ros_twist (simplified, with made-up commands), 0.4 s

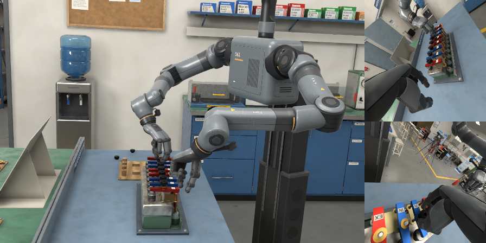R 448 -82 182, 0 0 -100, -34 94 0, 24, tips 17 26 123, 25 67 125, 6 67 125, -13 40 66. L 538 299 217, 17 4 -98, -25 97 0, 13, tips 16 -26 123, 25 -67 125, 6 -43 74, -13 -40 67. Base. Camera 1129 1417 719, -44 -87 -23, -89 45 5

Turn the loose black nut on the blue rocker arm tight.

right_twist: {linear: {x: 0.001, y: 0.001, z: 0.000}, angular: {x: 0.00, y: 0.00, z: -0.56}}
right_gripper: {position: 0.004}
right_thumb: {thumb_x: 0.000, thumb_y: 0.013, thumb_z: -0.005}
right_index: {index_x: -0.001, index_y: -0.007, index_z: -0.002}
right_middle: {middle_x: 0.000, middle_y: -0.006, middle_z: -0.004}
right_ring: {ring_x: 0.000, ring_y: 0.000, ring_z: -0.003}
left_twist: {linear: {x: 0.000, y: 0.000, z: 0.000}, angular: {x: 0.00, y: 0.00, z: 0.00}}
left_gripper: {position: 0.013}
left_thumb: {thumb_x: 0.000, thumb_y: 0.000, thumb_z: 0.000}
left_index: {index_x: 0.000, index_y: 0.000, index_z: 0.000}
left_middle: {middle_x: 0.000, middle_y: 0.000, middle_z: 0.000}
left_ring: {ring_x: 0.000, ring_y: 0.000, ring_z: 0.000}
cmd_vel: {linear: {x: 0.000, y: 0.000}, angular: {z: 0.000}}
